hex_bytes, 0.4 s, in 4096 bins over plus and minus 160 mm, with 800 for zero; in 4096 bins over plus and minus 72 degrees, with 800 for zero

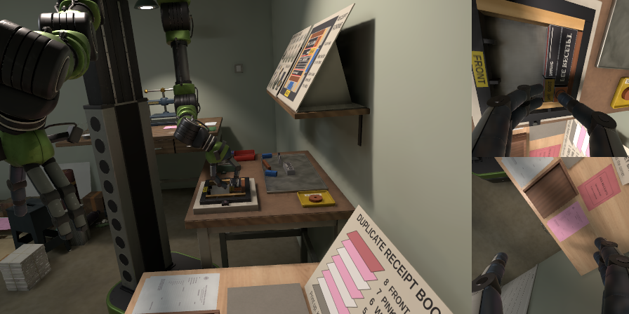R -312 200 424, 0 100 0, 86 0 -50, 126, tips 0 -75 146, 12 74 147, -12 74 147. L -52 398 1020, 27 96 -1, 96 -27 -1, 21, tips 0 20 145, 12 -19 146, -12 -19 147. Base. Camera 473, -2 29 96, 100 7 0

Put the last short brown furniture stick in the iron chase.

8008008008008008000008008008008008008008008008008268207CA8187FE7F7D4680080C8008008008008007E9801800800800
